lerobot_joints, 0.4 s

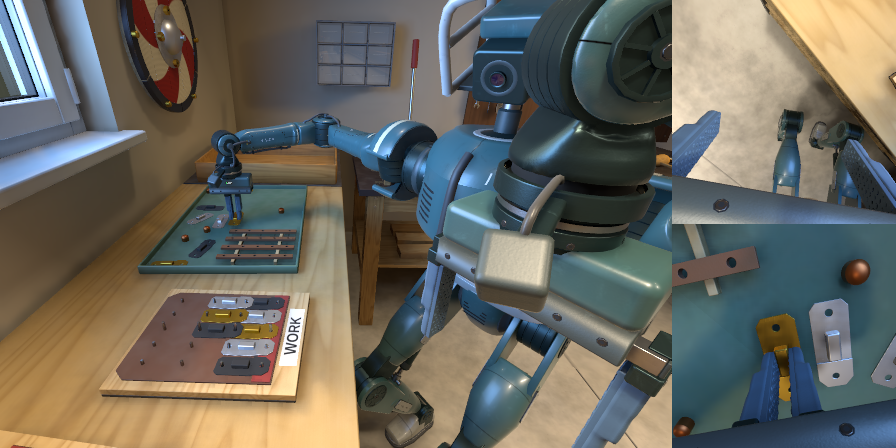R joints 74 95 -75 93 -88 89 -60, 343 -564 31, -1 1 -100, 85 -52 -1, 11. L joints 143 47 -119 99 -55 97 -135, 415 243 250, 0 0 -100, 0 -100 0, 110. Torso joints 241. Base. Camera 613 307 455, -52 -72 -46, -82 58 2
{"right_j1.pos": 73.8, "right_j2.pos": 94.8, "right_j3.pos": -74.7, "right_j4.pos": 93.4, "right_j5.pos": -88.2, "right_j6.pos": 89.4, "right_j7.pos": -59.6, "right_grip.pos": 10, "left_j1.pos": 142.7, "left_j2.pos": 46.6, "left_j3.pos": -119.1, "left_j4.pos": 98.9, "left_j5.pos": -54.8, "left_j6.pos": 97.0, "left_j7.pos": -134.7, "left_grip.pos": 100, "t1.pos": 241.3, "forward.pos": 0.0, "left.pos": 0.0, "turn_left.pos": 0.0}

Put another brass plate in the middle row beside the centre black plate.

{"right_j1.pos": 76.8, "right_j2.pos": 93.0, "right_j3.pos": -68.9, "right_j4.pos": 94.6, "right_j5.pos": -88.2, "right_j6.pos": 98.1, "right_j7.pos": -50.7, "right_grip.pos": 0, "left_j1.pos": 142.7, "left_j2.pos": 46.6, "left_j3.pos": -119.1, "left_j4.pos": 98.9, "left_j5.pos": -54.8, "left_j6.pos": 97.0, "left_j7.pos": -134.7, "left_grip.pos": 100, "t1.pos": 241.3, "forward.pos": -0.1, "left.pos": -0.1, "turn_left.pos": 0.0}
